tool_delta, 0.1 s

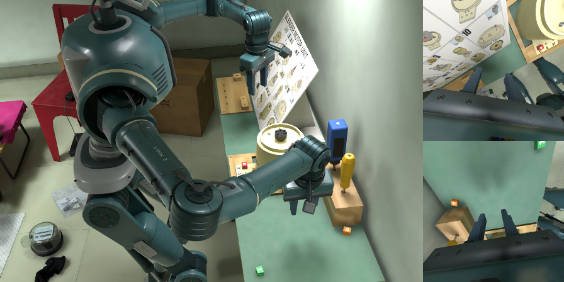R 162 837 752, -1 99 17, -99 0 -10, 34. L 88 754 1177, 1 100 0, -66 0 -75, 50. Base. Camera 1734, -4 63 77, 100 7 0

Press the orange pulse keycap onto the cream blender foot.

R517447493507492528500 L500500500 B500500500
